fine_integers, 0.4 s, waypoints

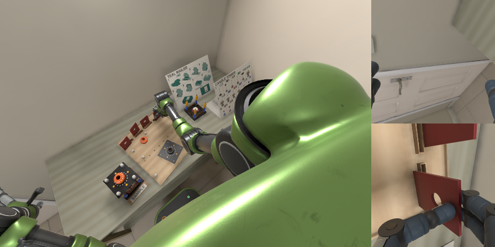R 688 -279 80, 59 14 -80, 78 18 60, 0, tips 0 15 130, 12 26 148, -12 27 148. L 524 427 301, 80 37 -47, -43 -20 -88, 126, tips 0 75 145, 12 -74 147, -12 -74 147. Base. Head -40 57. Camera 87 -44 901, 42 -34 -84, -64 -77 0
68757,-27850,8024,16504,20749,6977,0,0,1496,13044,1152,2629,14818,-1152,2728,14773,52390,42696,30084,-18004,11560,-6918,12610,0,7519,14543,1152,-7408,14653,-1152,-7408,14653,0,0,0,-6896,9996

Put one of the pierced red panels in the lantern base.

68774,-27987,9203,16512,20751,6969,0,0,1841,12833,1152,2001,14689,-1151,2353,14751,52395,42689,30090,-18006,11561,-6917,12610,0,7520,14542,1151,-7410,14652,-1152,-7410,14652,-5,-1,1,-6870,9973
